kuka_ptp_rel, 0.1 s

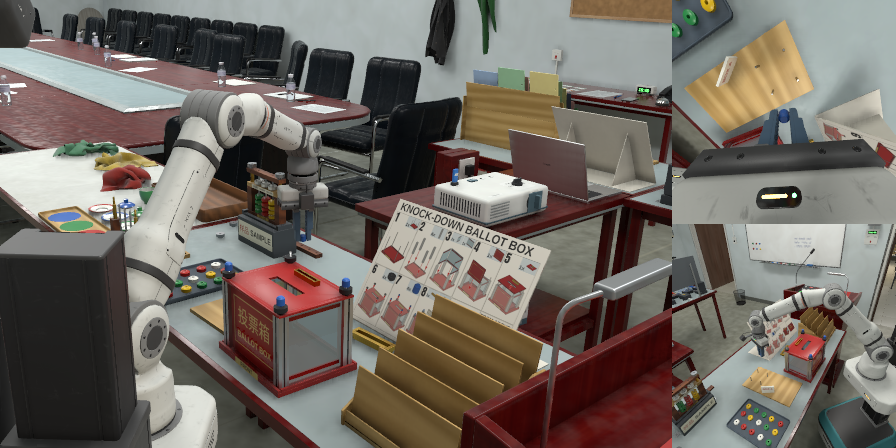R joints 23 37 76 0 67 -41, 638 -246 177, 0 0 -100, 31 -95 0, 15. Torso joints 447. Base. Camera -964 -350 755, 95 1 -32, 2 -100 2

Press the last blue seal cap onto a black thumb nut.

PTP_REL {A1 0.64, A2 -3.58, A3 4.13, A4 0.07, A5 -0.90, A6 -0.01}
GRIP(0.0)
